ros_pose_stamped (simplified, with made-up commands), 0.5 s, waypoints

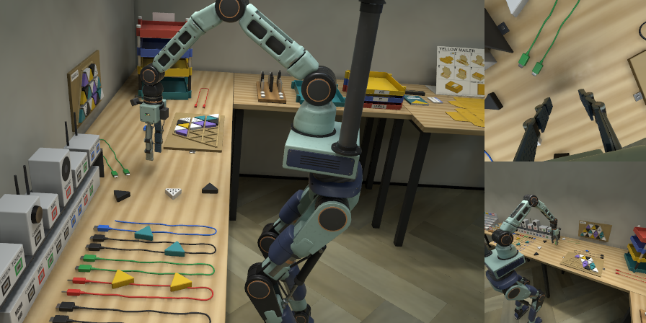R 576 19 80, 0 0 -100, -2 -100 0, 64. Base. Camera -25 1461 788, 17 -89 -43, -97 -22 7
pose: {position: {x: 0.5760, y: 0.0190, z: 0.0800}, orientation: {x: -1.000, y: 0.008, z: 0.003, w: 0.002}}
gripper: {position: 0.0637}
base: {forward: 0.0000, left: 0.0000, turn_left: 0.000}

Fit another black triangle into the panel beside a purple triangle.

pose: {position: {x: 0.5913, y: 0.2161, z: 0.0729}, orientation: {x: -0.998, y: -0.055, z: 0.001, w: 0.003}}
